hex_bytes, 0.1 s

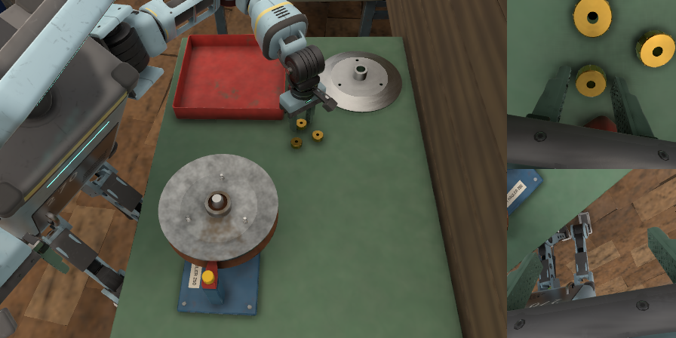R -329 527 143, 0 100 0, -49 0 -87, 110. L 80 859 710, 0 100 1, -85 1 -53, 43. Base. Camera 882, -5 84 55, 100 6 0

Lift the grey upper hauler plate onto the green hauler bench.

80080080080080080000080C80D71180080183A9C0800800800
